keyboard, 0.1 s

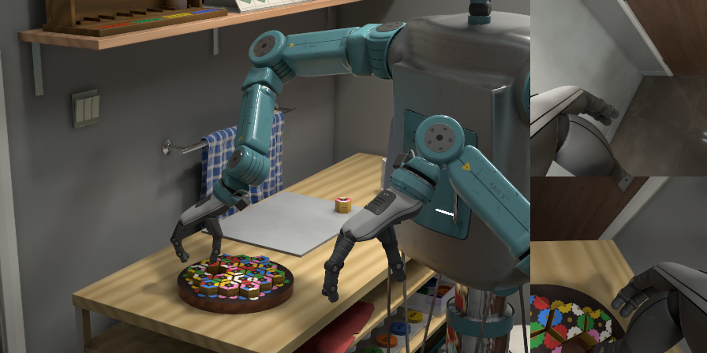R -136 699 1711, 1 100 1, -99 1 13, 45, tips 15 17 124, 21 77 125, 4 77 125. L 143 509 1150, 0 100 0, 89 0 46, 96, tips 15 12 123, 21 -106 124, 4 -106 125. Base. Camera 767, 0 29 96, 100 0 0

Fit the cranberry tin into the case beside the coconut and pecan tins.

R> d13 r7 w17 q1
